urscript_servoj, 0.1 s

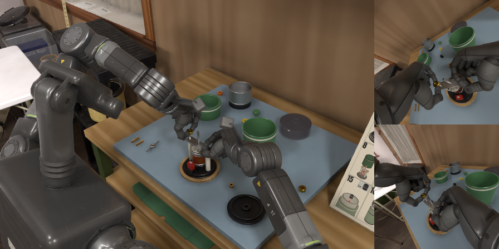R joints 85 52 -60 121 -80 47 -125, 432 -19 105, -37 73 -57, 89 46 1, 0, tips 19 41 104, 19 53 105, 7 44 67, -10 40 60, -21 40 54. L joints 137 21 -92 116 89 -98 109, 436 35 124, 0 0 -100, -95 -30 0, 5, tips 18 -32 106, 18 -60 108, 6 -45 63, -10 -42 56, -22 -41 51. Torso joints 150. Base. Camera -84 -587 745, 52 62 -59, 74 -67 -6
servoj([1.4870, 0.9017, -1.0440, 2.1041, -1.3980, 0.8158, -2.1748]) # right
rq_move(255) # right
set_thumb([0.019, 0.041, 0.104]) # right
set_index([0.019, 0.053, 0.105]) # right
set_middle([0.007, 0.044, 0.067]) # right
set_ring([-0.010, 0.040, 0.060]) # right
set_little([-0.021, 0.040, 0.054]) # right
servoj([2.3883, 0.3626, -1.6132, 2.0204, 1.5468, -1.7160, 1.9049]) # left
rq_move(242) # left
set_thumb([0.018, -0.032, 0.106]) # left
set_index([0.018, -0.060, 0.108]) # left
set_middle([0.006, -0.045, 0.063]) # left
set_ring([-0.010, -0.042, 0.056]) # left
set_little([-0.022, -0.041, 0.051]) # left
set_torso([0.150])
set_base([0.000, 0.000, 0.0000])

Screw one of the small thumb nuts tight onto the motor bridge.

servoj([1.4779, 0.9035, -1.0503, 2.1029, -1.3999, 0.8172, -2.1785]) # right
rq_move(254) # right
set_thumb([0.018, 0.041, 0.105]) # right
set_index([0.019, 0.054, 0.106]) # right
set_middle([0.007, 0.044, 0.065]) # right
set_ring([-0.010, 0.040, 0.058]) # right
set_little([-0.021, 0.040, 0.053]) # right
servoj([2.3846, 0.3641, -1.6158, 2.0244, 1.5420, -1.7142, 1.9076]) # left
rq_move(255) # left
set_thumb([0.019, -0.037, 0.104]) # left
set_index([0.019, -0.054, 0.105]) # left
set_little([-0.021, -0.041, 0.051]) # left
set_base([0.000, 0.000, -0.0006])
